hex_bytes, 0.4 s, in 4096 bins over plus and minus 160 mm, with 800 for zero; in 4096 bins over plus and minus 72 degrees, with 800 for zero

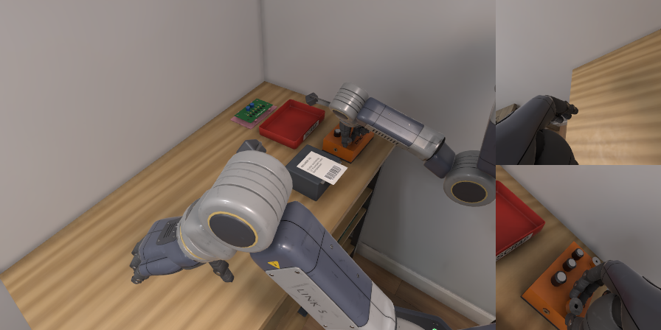R 243 623 695, 0 100 0, 55 0 84, 19, tips 15 31 124, 24 65 125, 6 64 125, -10 40 66, -22 39 59. L -123 420 214, 0 100 0, 96 0 -28, 96, tips 15 12 123, 21 -106 124, 4 -106 125, -13 -107 122, -28 -104 102. Base. Camera 697, -6 71 70, 100 9 0

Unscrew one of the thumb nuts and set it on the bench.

7FE80280280880336DFC48048317EB7FF7D97F98007EA7F38018007CC8057FC7D97FE8047FE800800800000800800800800800800800800800800800800800800800800800800
